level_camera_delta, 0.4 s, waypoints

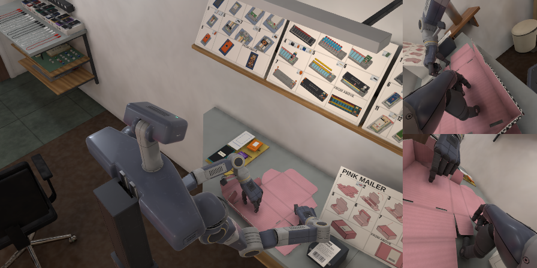R 361 1539 1068, -5 95 31, -16 -31 94, 28, tips 18 17 106, 16 78 107, 6 43 75, -10 40 66, -22 39 60. L 156 1528 1147, 1 100 1, -65 0 76, 31, tips 16 -16 124, 15 -80 126, 6 -43 74, -10 -40 66, -21 -39 59. Base. Camera 1545, -3 68 73, 100 5 0

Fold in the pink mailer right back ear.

R489491517499497500501t497498500i500500501m500500500r500500500l500500500 L495519498499501502506t498503500i501493500m500500500r500500500l500500500 B500500500
